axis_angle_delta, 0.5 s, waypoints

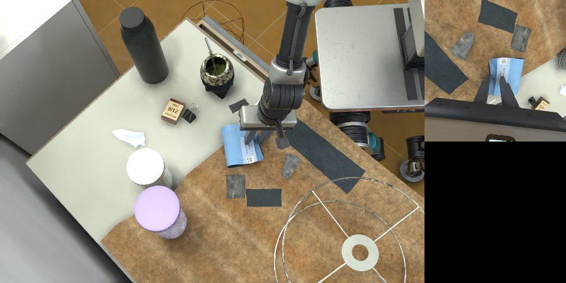R 481 308 29, 22 1 -98, 97 6 22, 26. Camera 493 739 1209, 8 -34 -94, -100 0 -9

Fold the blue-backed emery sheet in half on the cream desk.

position: 1.0 0.0 5.1; rotation: 0.07 -1.00 0.00 9.8
